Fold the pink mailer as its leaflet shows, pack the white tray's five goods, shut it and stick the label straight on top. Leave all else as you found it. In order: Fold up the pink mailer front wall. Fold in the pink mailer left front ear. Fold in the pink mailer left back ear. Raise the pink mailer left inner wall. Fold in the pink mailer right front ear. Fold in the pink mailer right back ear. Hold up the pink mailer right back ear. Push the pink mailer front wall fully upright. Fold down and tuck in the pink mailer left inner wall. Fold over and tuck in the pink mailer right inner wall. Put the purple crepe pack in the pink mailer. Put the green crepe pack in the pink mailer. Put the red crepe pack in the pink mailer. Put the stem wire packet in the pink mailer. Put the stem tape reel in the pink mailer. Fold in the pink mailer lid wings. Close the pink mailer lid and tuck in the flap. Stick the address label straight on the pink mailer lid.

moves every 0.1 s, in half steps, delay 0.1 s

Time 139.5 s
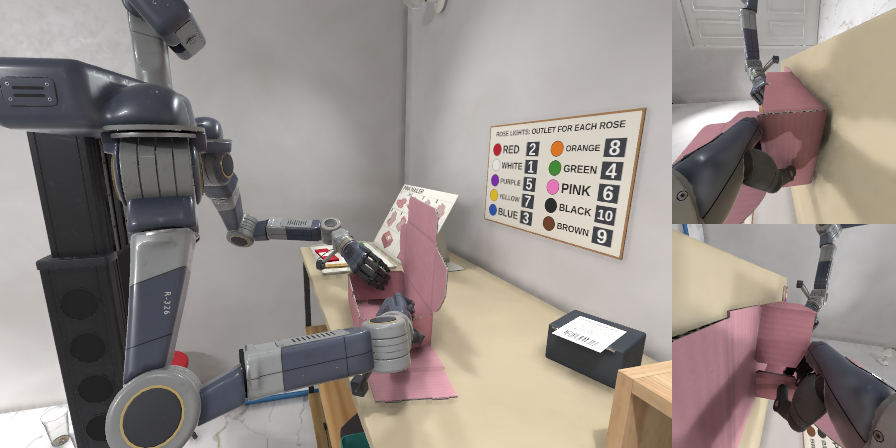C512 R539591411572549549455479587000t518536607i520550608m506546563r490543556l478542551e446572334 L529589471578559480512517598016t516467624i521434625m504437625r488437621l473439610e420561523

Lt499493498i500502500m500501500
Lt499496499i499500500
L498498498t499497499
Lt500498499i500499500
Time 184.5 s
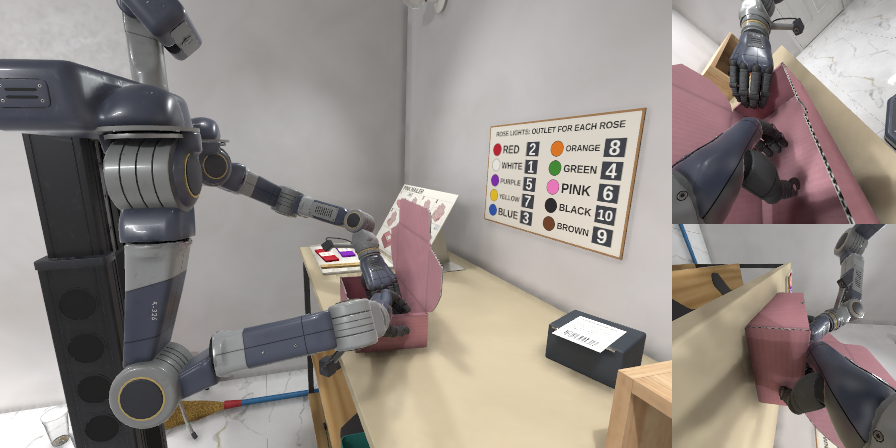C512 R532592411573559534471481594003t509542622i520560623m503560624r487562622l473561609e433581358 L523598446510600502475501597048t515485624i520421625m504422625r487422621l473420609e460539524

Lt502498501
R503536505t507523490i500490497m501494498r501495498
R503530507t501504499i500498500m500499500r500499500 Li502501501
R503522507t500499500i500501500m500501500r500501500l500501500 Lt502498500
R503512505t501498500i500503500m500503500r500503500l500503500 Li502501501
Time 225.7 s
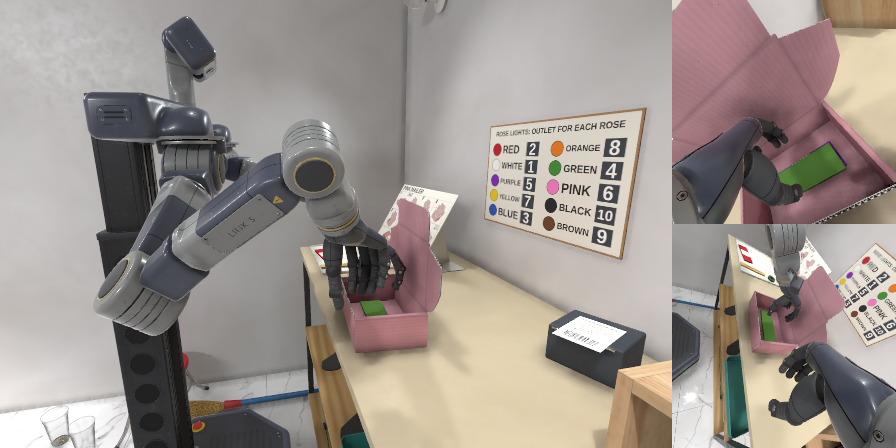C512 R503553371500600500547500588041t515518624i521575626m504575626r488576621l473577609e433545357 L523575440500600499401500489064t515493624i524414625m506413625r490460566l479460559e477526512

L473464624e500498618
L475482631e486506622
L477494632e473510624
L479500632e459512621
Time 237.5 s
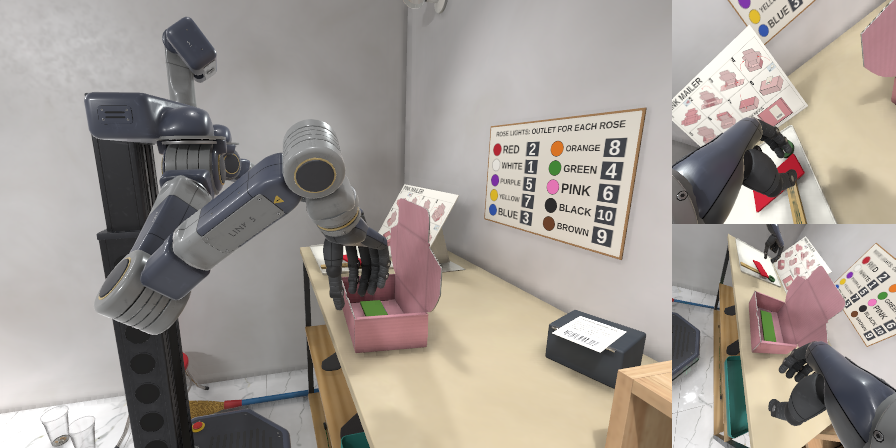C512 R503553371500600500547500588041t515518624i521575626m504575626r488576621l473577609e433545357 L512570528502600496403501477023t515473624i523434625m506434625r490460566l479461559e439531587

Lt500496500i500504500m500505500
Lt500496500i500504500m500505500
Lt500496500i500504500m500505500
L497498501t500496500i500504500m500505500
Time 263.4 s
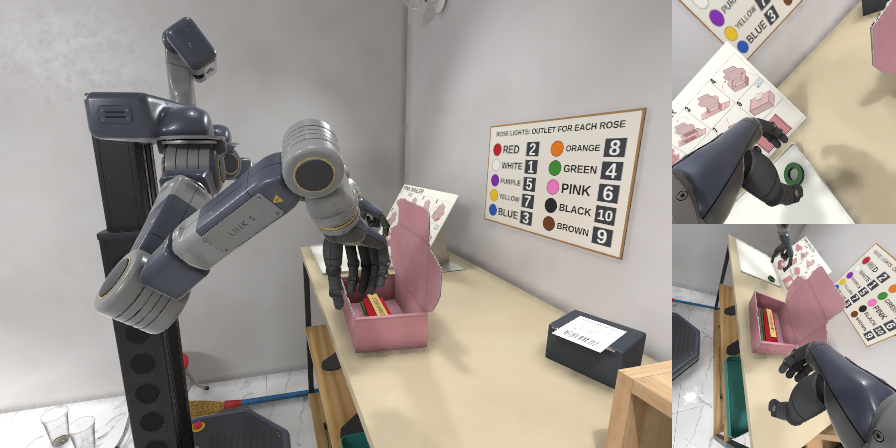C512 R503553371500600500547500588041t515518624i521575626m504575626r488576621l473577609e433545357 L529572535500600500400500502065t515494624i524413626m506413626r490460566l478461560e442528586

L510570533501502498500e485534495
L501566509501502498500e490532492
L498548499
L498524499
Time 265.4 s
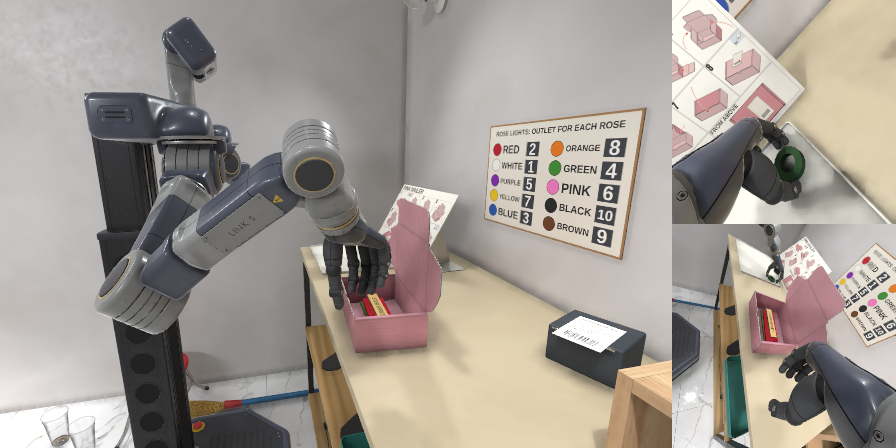C512 R503553371500600500547500588041t515518624i521575626m504575626r488576621l473577609e433545357 L533598544501600500400501505056t515488624i524417626m507417625r490460566l478461560e437541583

Lt500496500m500505500
Lt500496500i500505500m500505500
Lt500496500i500505500m500505500
Lt500496500i500505500m500505500
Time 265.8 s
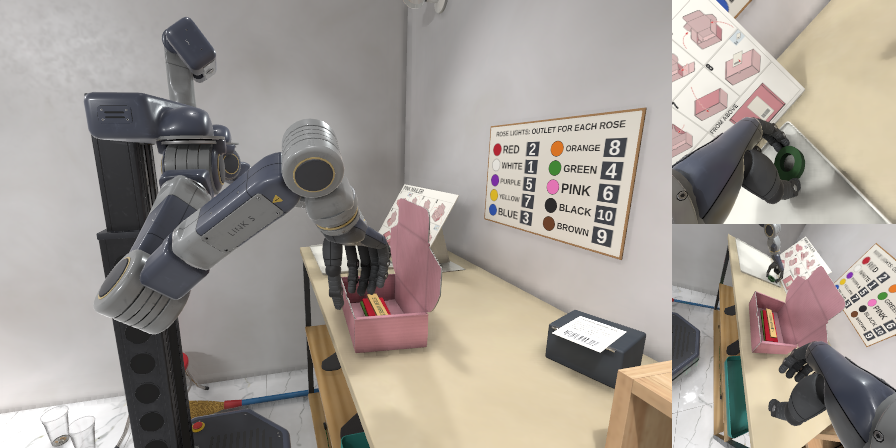C512 R503553371500600500547500588041t515518624i521575626m504575626r488576621l473577609e433545357 L533598544500600500400500505048t515485624i524421626m507423625r490460566l478461560e438541583

Lt500501500i500506500m499500500
Li500506500m500499500
Lt500498500i500502500m500501500
Lt500492499i500503499m500504499r500499498l501500498
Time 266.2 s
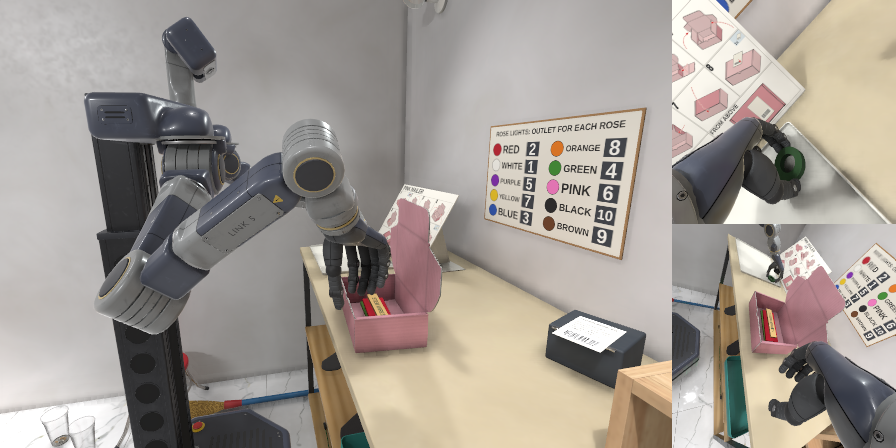C512 R503553371500600500547500588041t515518624i521575626m504575626r488576621l473577609e433545357 L533598544501600500400501505047t515486624i524425626m506424625r490460566l478461560e438541583

Lr500500497
Ll501500497
Lr500500497
Lt501494500r500500497l500500498
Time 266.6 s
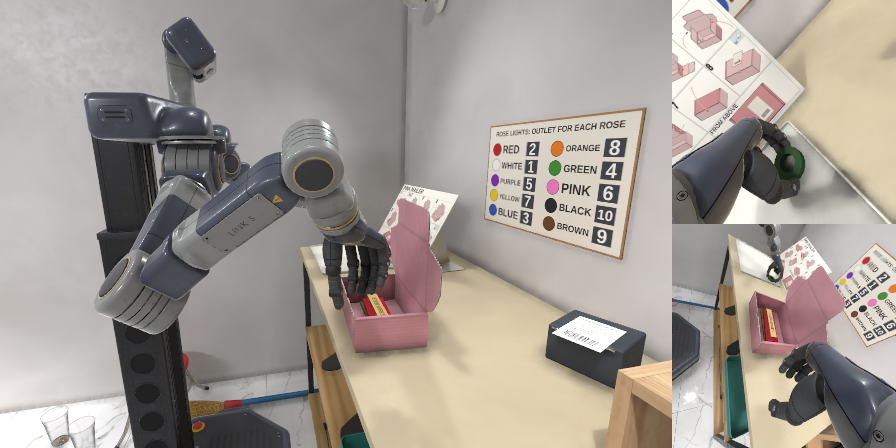C512 R503553371500600500547500588041t515518624i521575626m504575626r488576621l473577609e433545357 L533598544500600500400500505044t515485624i524425625m506425625r491460563l479461557e437541583

Ll500500498
Lr499499498l500499498
L497492501e505490504
L497474501
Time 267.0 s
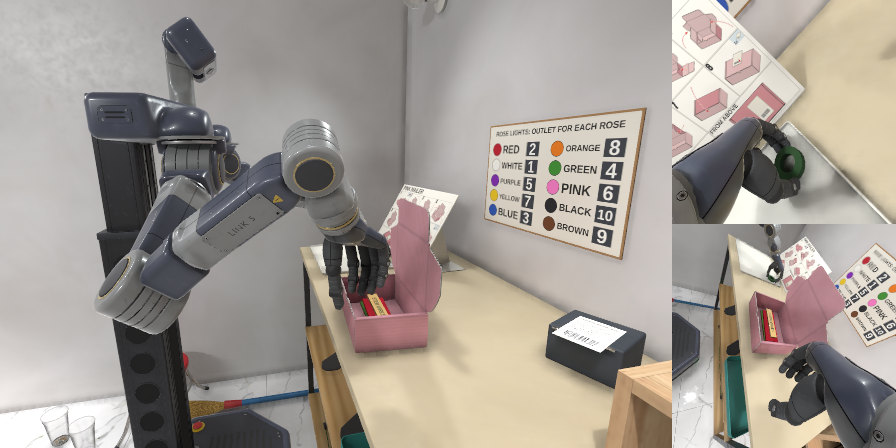C512 R503553371500600500547500588041t515518624i521575626m504575626r488576621l473577609e433545357 L533598544500600500400500505044t515485624i524425625m506425625r490460561l479460555e438541583

L499452497
L494438492
L487432475
L480430453e518468504
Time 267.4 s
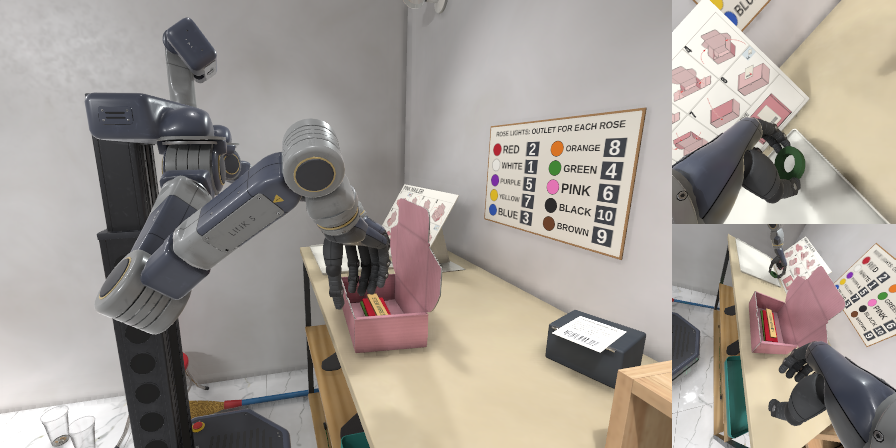C512 R503552371500600500547500588041t515518624i521575626m504575626r488576621l473577609e433545357 L533588543500600500400500505044t515485624i524425625m506425625r490459560l479460554e438536585

L474434434500502500500e526468498
L469442424e530476491
L465454416500502500500e535484484
R497498501 L464468408500504500500e542488476
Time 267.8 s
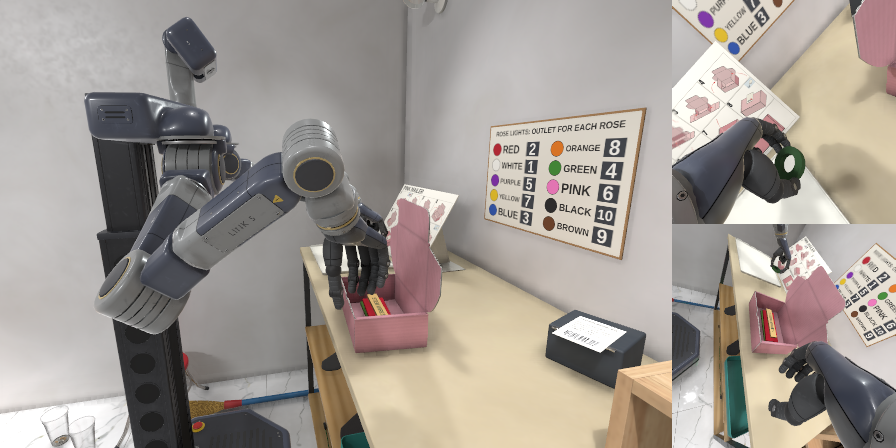C512 R503553371500600500547500588041t515518624i521575626m504575626r488576621l473577609e433545357 L527574528501600500400501506044t515485624i524425625m506425625r490459560l479460554e443531585

L461482403
L460490400
L464492399500502500500
L469494397500504500500e560496442
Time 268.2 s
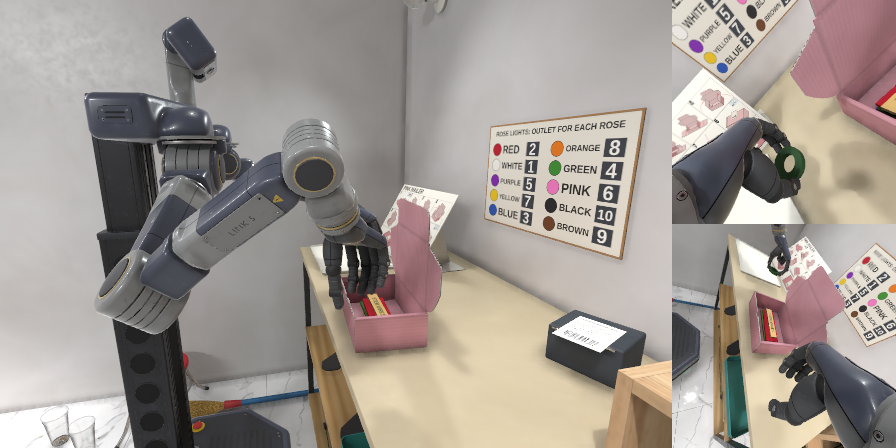C512 R503552371500600500547500588041t515518624i521575626m504575626r488576621l473577609e433545357 L520571509501600500400501507044t515485624i524425625m506425625r490459560l479460554e452530579

L478496396e563492432
L489496395e563492420
L501496395e558496410
L508496393e551496405
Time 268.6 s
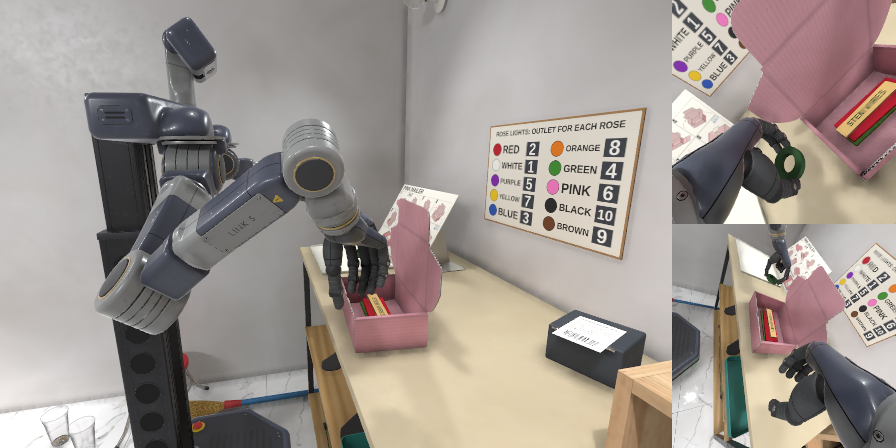C512 R503552371500600500547500588041t515518624i521575626m504575626r488576621l473577609e433545357 L516570483500600500400500509044t515485624i524425625m506425625r490459560l479460554e466529564

L512498394e544492399
L512498394e536490400
L515504398e527490401
L517514405e517494405
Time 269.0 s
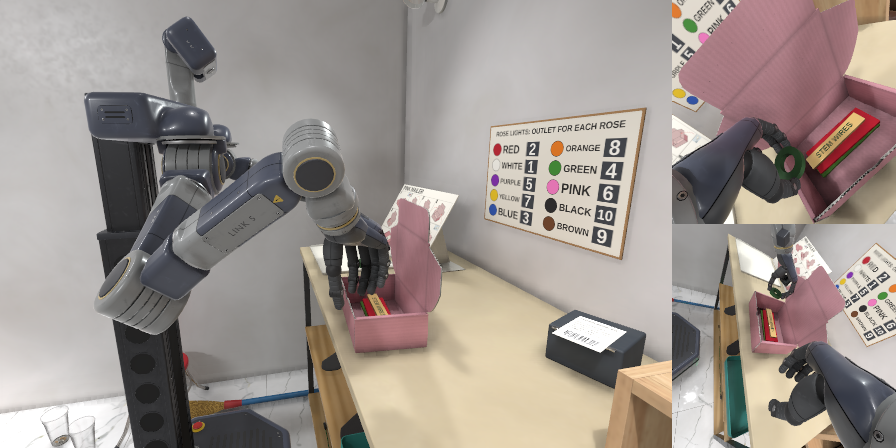C512 R503553371500600500547500588041t515518624i521575626m504575626r488576621l473577609e433545357 L519570463500600500400500509044t515485624i524425625m506425625r490459560l479460554e476527542

L522528417e508500414
L523542432
L520554454
L509562480
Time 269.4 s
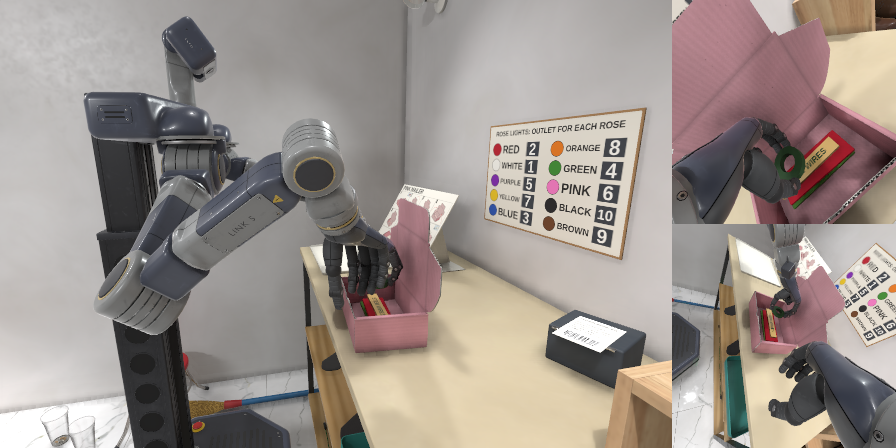C512 R503552371500600500547500588041t515518624i521575626m504575626r488576621l473577609e433545357 L524576443500600501400500509044t515485624i524425625m506425625r490459560l479460554e478527523

L503558499
L498546506
L499528504
hold
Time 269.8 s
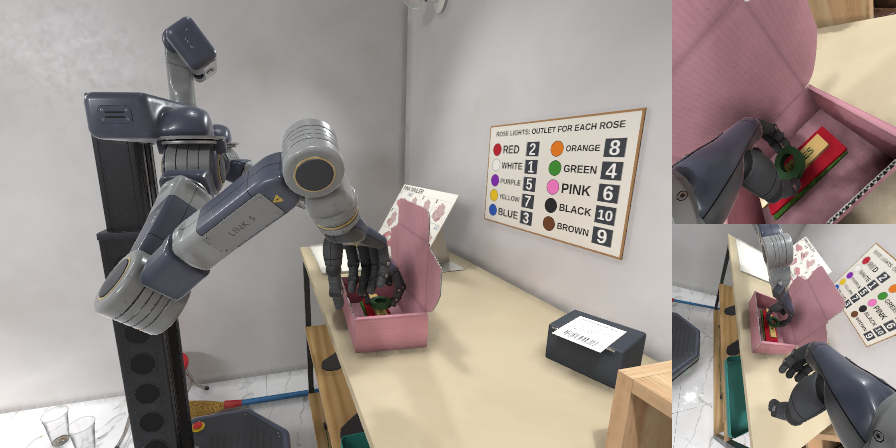C512 R503552371500600500547500588041t515518624i521575626m504575626r488576621l473577609e433545357 L525589441500600500400500509044t515485624i524425625m506425625r490459560l479460554e476533519

hold
hold
hold
hold
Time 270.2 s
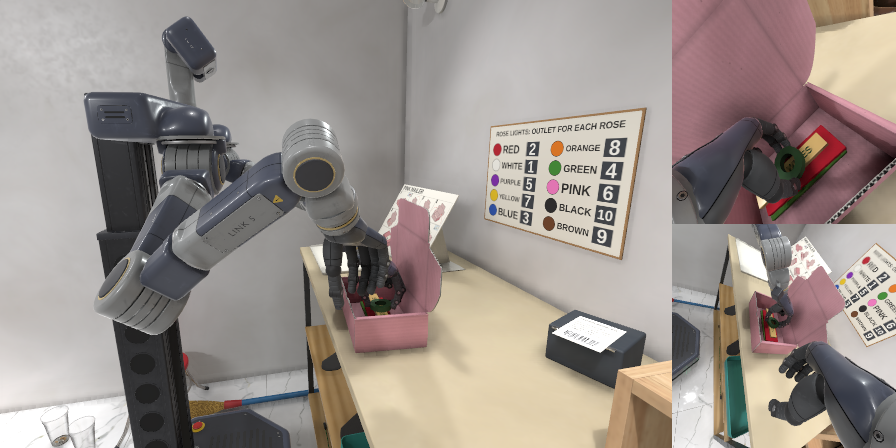C512 R503553371500600500547500588041t515518624i521575626m504575626r488576621l473577609e433545357 L525589441500600500400500509044t515485624i524425625m506425625r490459560l479460554e476533519

L497500503
hold
L497498503
Le503492499
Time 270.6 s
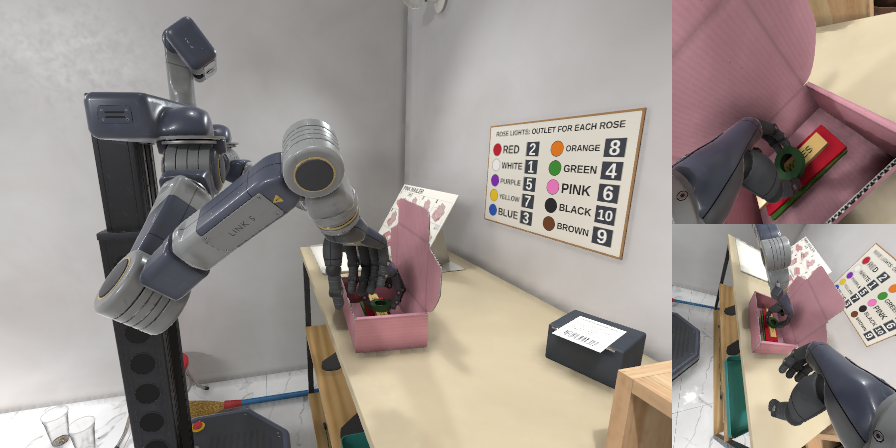C512 R503552371500600500547500588041t515518624i521575626m504575626r488576621l473577609e433545357 L525590441500600500400500509044t515485624i524425625m506425625r490459560l479460554e476533520

hold
hold
R501490515 Lt500495500i499503500m500502500r500499499l500500499
R507480530 Lt500498500i500501500m500501500r500500499l500500499
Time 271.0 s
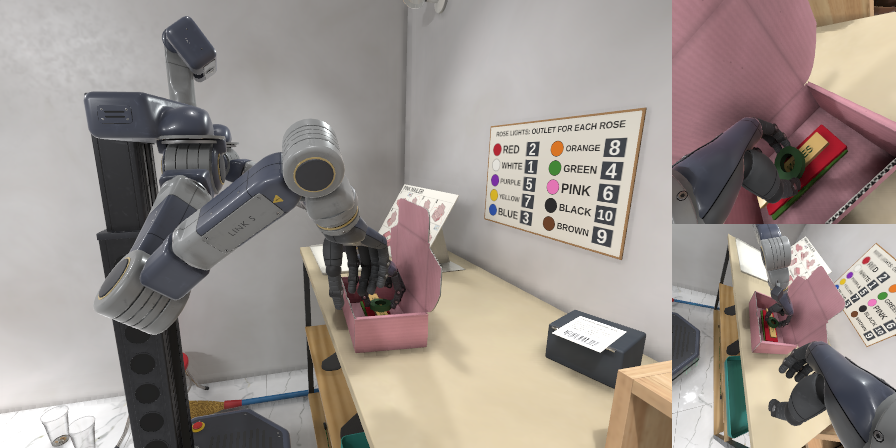C512 R503553371500600500547500588041t515518624i521575626m504575626r488576621l473577609e433545357 L525589441501600500400501509044t515485624i524425625m506425625r490459560l479460554e476532520

R512468546e520484492 Lt500501500i500499500m500499500r500500501l500500501
R514462558e516470484 L497494501t500502500i500498500m500498500r500500501l500500501
R516460565e522464484 L497474501t500503500i500496500m500496500
R516462560 L497452503500502500500t500504500i500495500m500496500
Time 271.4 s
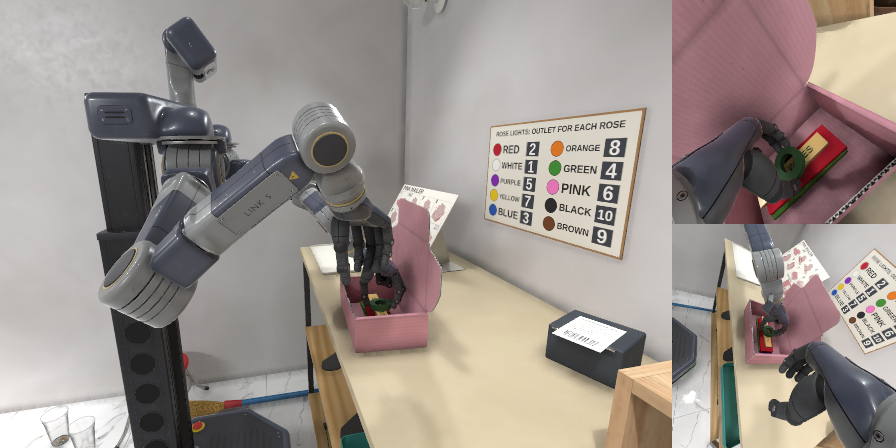C512 R506546382500600500547500588041t515518624i521575626m504575626r488576621l473577609e436541356 L525589441500600500400500509048t515487625i524423625m506424625r490459560l478460555e476532520

R510470546 L487428515500506500500i500494500m500494500r500500502l501500502
R507478530 L475412532500512500500l500500502e512464546
R502488518 L458408551500522500500i500498500r500500502
L444410568500528500500r500500502l500500502
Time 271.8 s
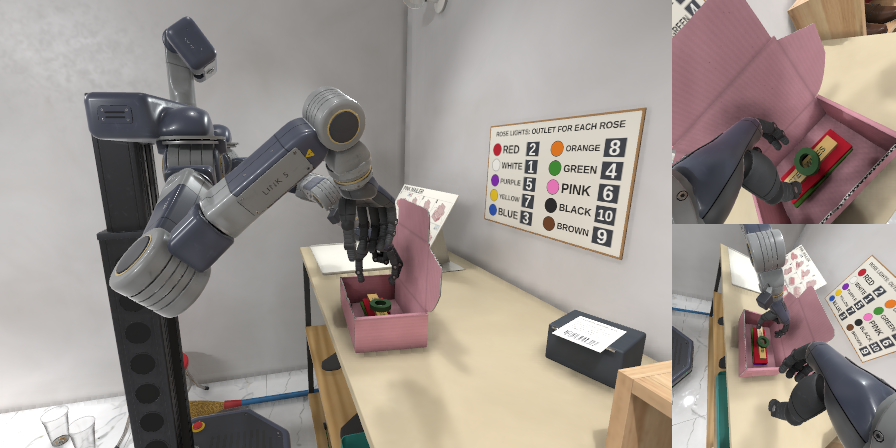C512 R509540390500600500547500588041t515518624i521575626m504575626r488576621l473577609e441537354 L523575444501600500401501514057t515490625i524417626m506418625r490459562l478460556e478527525

L438416576499530502500r500500502
L438420583501530503500r500500502e483474600
L438434591502528501500r500500502l501500501e473478601
L439446600502524501500e459492602
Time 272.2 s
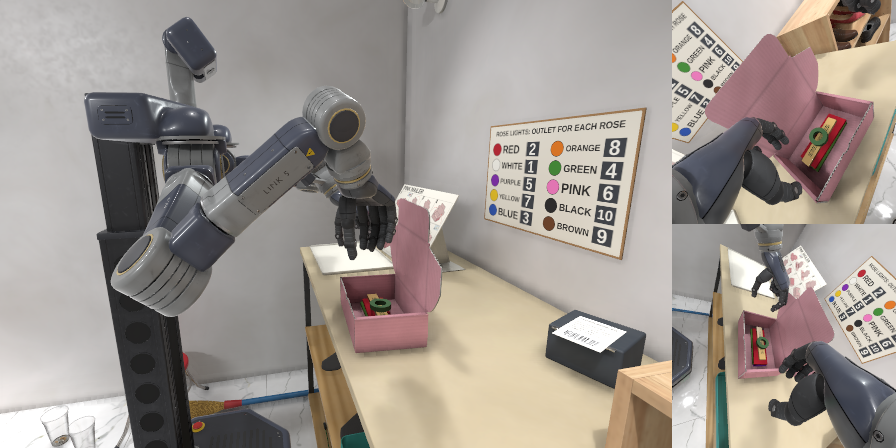C512 R509540391500600500547500588041t515518624i521575626m504575626r488576621l473577609e442537354 L509555462501600500407501537058t515490625i524417625m506417625r490459564l478460558e476522546

L439460606501520503500r500501501l500501501e446502604
L439468612499518502500l500501501e430506609
L441472613499518502500e416510605
L442472611501516503500
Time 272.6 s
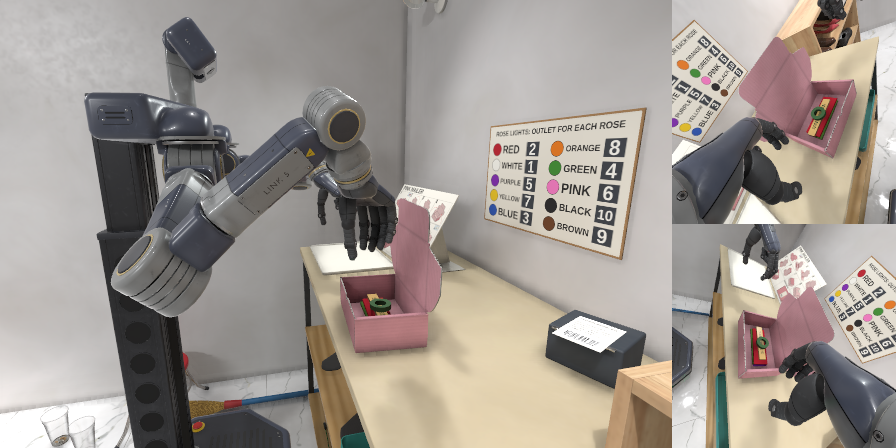C512 R509540391500600500547500588041t515518624i521575626m504575626r488576621l473577609e442537354 L498547482501600500413501549058t515490625i524417625m506417625r490460566l478461559e464521569

L446472604501516503500
L452476594499514502500
L463482572500512500500
L473488548502508501500e449506525
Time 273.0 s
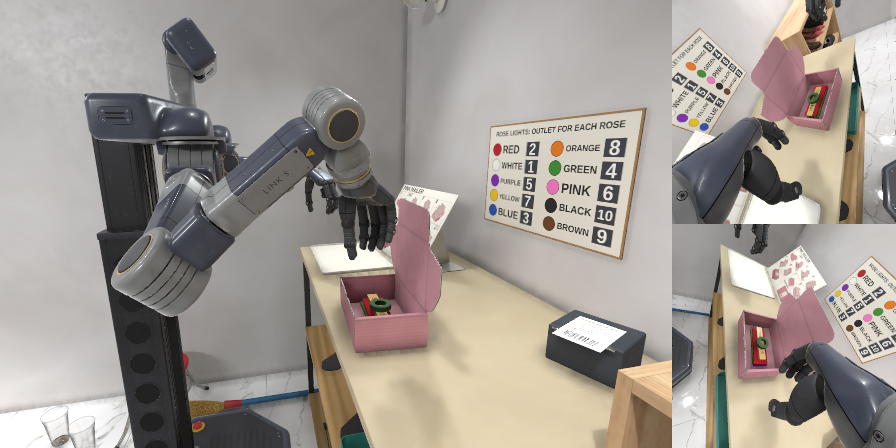C512 R509540391500600500547500588041t515518624i521575626m504575626r488576621l473577609e442537354 L486541504501600499419501558058t515490625i524417625m506417625r490460566l478461559e444526587

L485494525e475498513
Le492498504
hold
hold
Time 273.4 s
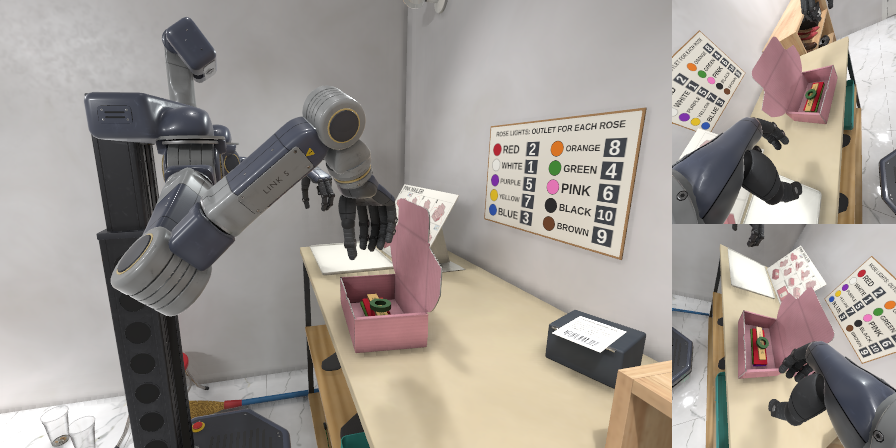C512 R509540391500600500547500588041t515518624i521575626m504575626r488576621l473577609e442537354 L483540511501600500421500561058t515490625i524417625m506417625r490460566l478461559e436527590

hold
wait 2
R496498501
hold
R497498501
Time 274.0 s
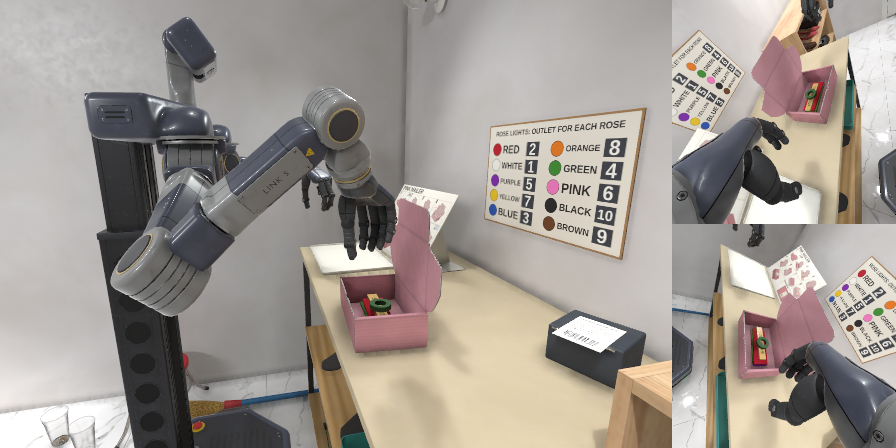C512 R509540391500600500547500588041t515518624i521575626m504575626r488576621l473577609e442537354 L483540510500600500421500561058t515490625i524417625m506417625r490460566l478461559e437527590

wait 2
Rt500499500i500501500m500501500
Rt500493501i501509501m500505500r500494498l500499500
Rt500482501i502520501m500515501r500478487l502485496
Rt500475500i502523500m501524501r501468468l506466481
Rt500477497i502520497m502525499r502473454l506465460
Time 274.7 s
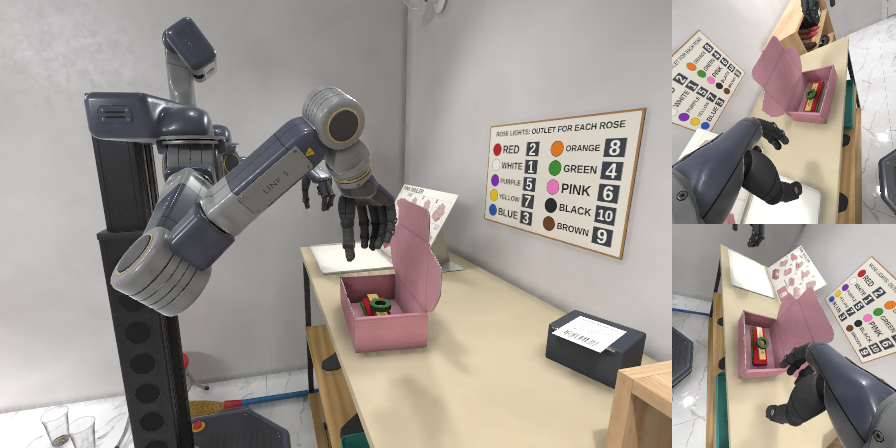C512 R509540391500600500547500588067t515506626i522591627m504586627r488559612l475566607e442537354 L483540510500600500421500561058t515490625i524417625m506417625r490460566l478461559e437527590

Rr501489463l502480460
Rr500498480
Rr501500493l501500492
Rl501500498
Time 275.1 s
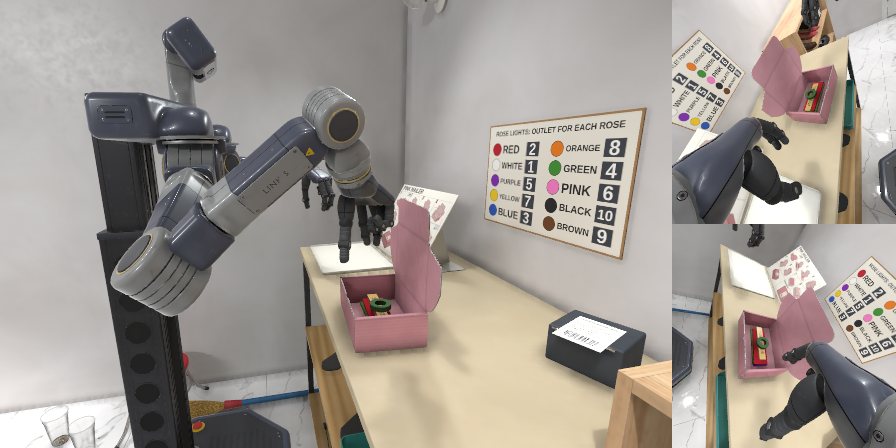C512 R509540391500600500547500588096t515488623i524602626m506606625r489540568l479538564e442537354 L483540510500600500421500561058t515490625i524417625m506417625r490460566l478461559e437527590

Rr501500498l501500498
hold
Rl500500498
hold
B500498499
Rl500501499 B502489496
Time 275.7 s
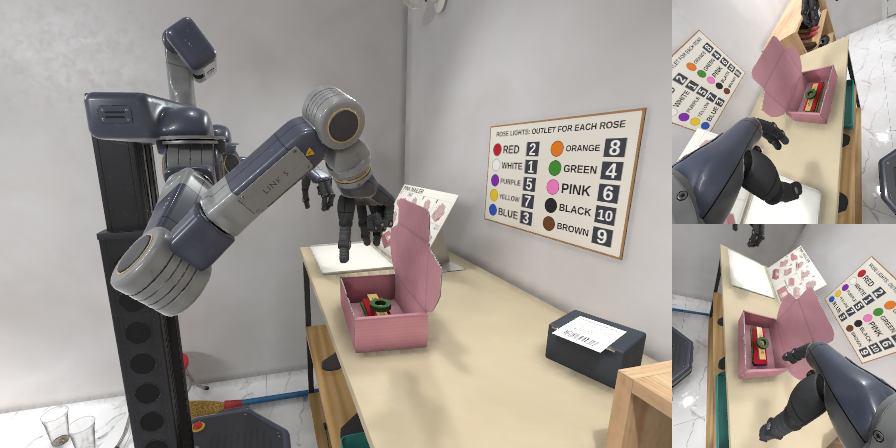C512 R509540391500600500547500588096t515488623i524602626m506606625r491540566l479538561e442537354 L483540510500600500421500561058t515490625i524417625m506417625r490460566l478461559e437527590

B504474491
B507460486
B508451482
B508448480
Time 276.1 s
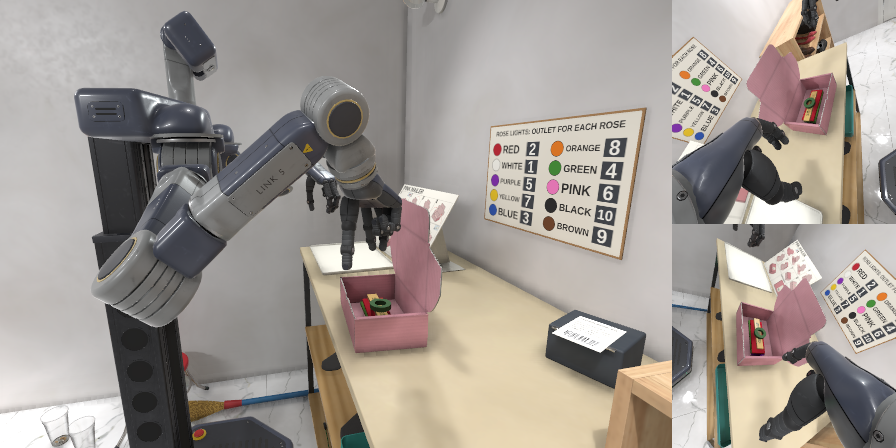C512 R511539376500600499550500587096t515488623i524602626m506606625r491540566l479539560e443536344 L489540497501600500423501564058t515490625i524417625m506417625r490460566l478461559e443527579

B508449481
B507456484
B505467488
B503481493
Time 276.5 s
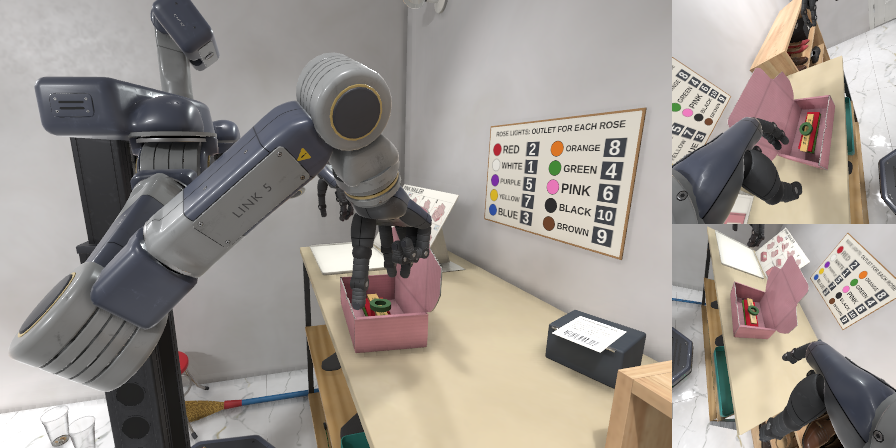C512 R513540349500600500554500584096t515488623i524602626m506606625r491540566l479539560e443537321 L498540470500600501426500568058t515490625i524417625m506417625r490460566l478461559e457527556

hold
hold
hold
hold
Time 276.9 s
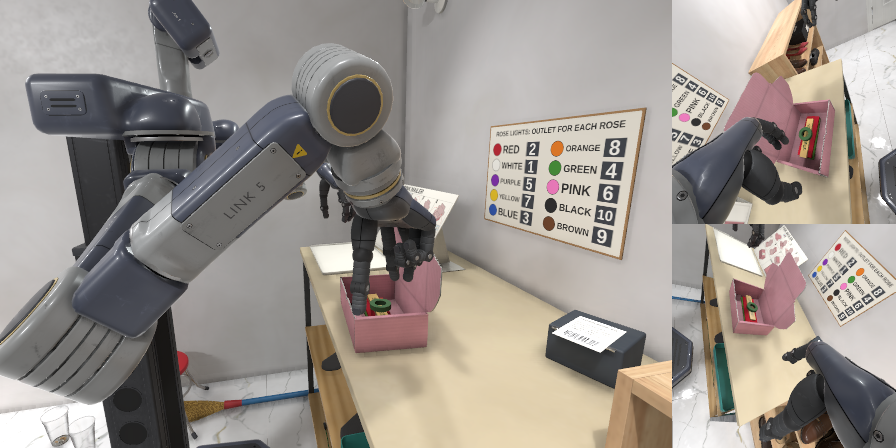C512 R513540347500600500555500584096t515488623i524602626m506606625r491540566l479539560e443536316 L499540468500600500427500568058t515490625i524417625m506417625r490460566l478461559e459527551

hold
hold
hold
hold
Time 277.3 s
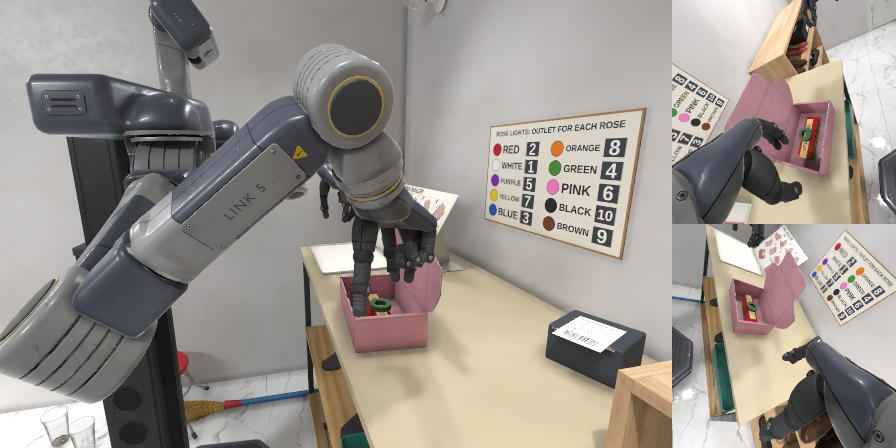C512 R513540346500600500555500584096t515488623i524602626m506606625r491540566l479539560e443537316 L499540467500600500427500568058t515490625i524417625m506417625r490460566l478461559e460527551

hold
hold
hold
hold
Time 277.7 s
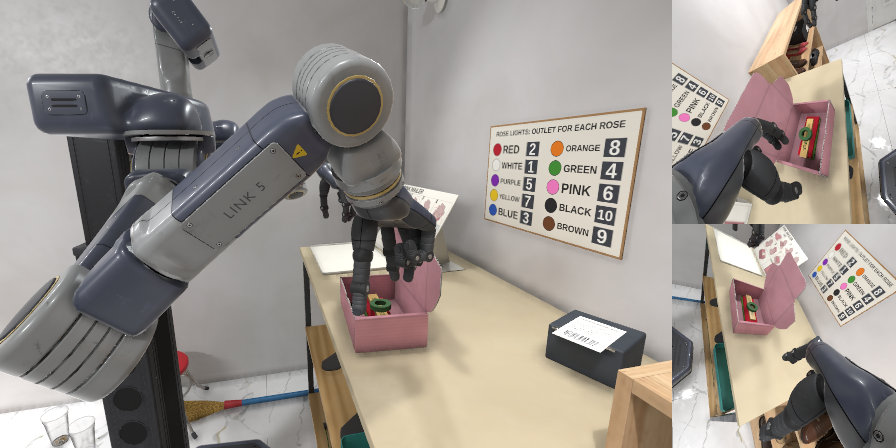C512 R513540346500600500555500584096t515488623i524602626m506606625r491540566l479539560e443537316 L499540468500600500427500568058t515490625i524417625m506417625r490460566l478461559e460527551

hold
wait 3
E496498
E483493
E471488
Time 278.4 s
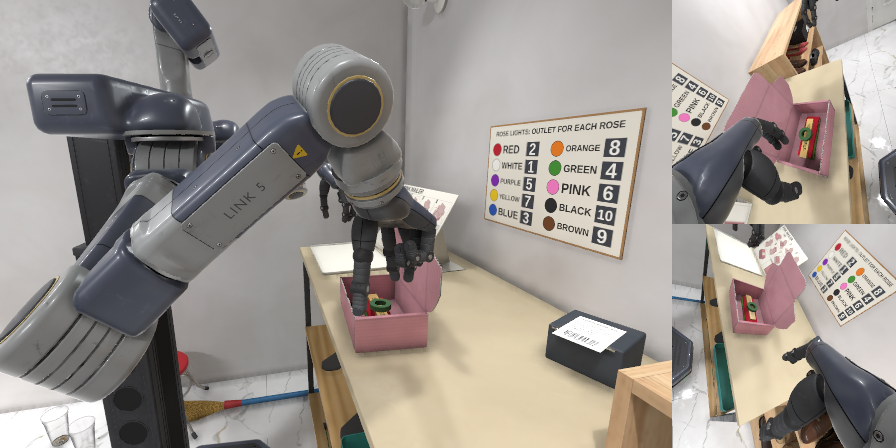C512 R513540346500600500555500584096t515488623i524602626m506606625r491540566l479539560e443537316 L499540467500600500427500568058t515490625i524417625m506417625r490460566l478461559e460527551

E472489
hold
hold
hold
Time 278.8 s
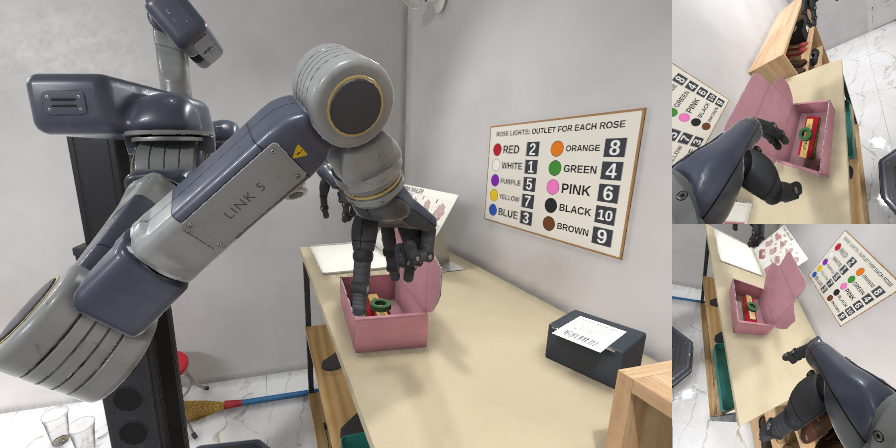C512 R513540346500600500555500584096t515488623i524602626m506606625r491540566l479539560e443537316 L499540467500600500427500568058t515490625i524417625m506417625r490460566l478461559e460527551

hold
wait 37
R500498504500498500500t500502501i500501500m500499500 L500500502500502500500t500499500i500501500m500501500
R506498521502488496500t500515502i500492500m500490500e506492497 L509498507498512496500t500491500i500509500m500509500
R515498542503476490500t500517502i500490500m500488500e513486495 L521498512497524490500t500488500i500512500m500512500
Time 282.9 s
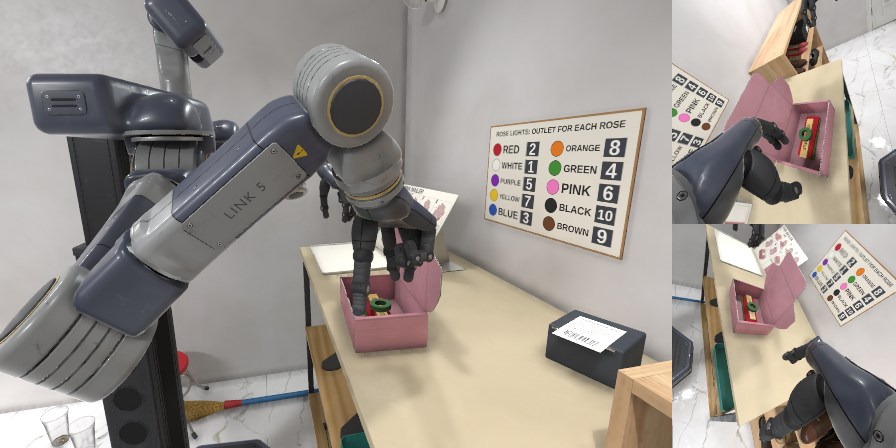C512 R513540346500600500555500584096t515488623i524603625m506606625r491540566l479539560e443536316 L499540468500600500427500569058t515490625i524417626m506417625r490460566l478461559e460527551

R527498565506464487500i500490499m500488500e534492502 L532498520498538486500t500493500i500507500m500503500
R535498582508454483500t500509499i500490499m500488500e557502512 L541498525498546482500t500496499m500502499r500500499l501500499
R538498591508450481500t500510499i500488500m500488500 L545498527496550481500t500498500i500502500m500503500r500500501l501500500
R540498591508448481500t500512499i500487500m500488500 L547498529496554479500t500499500m500502500r500499500
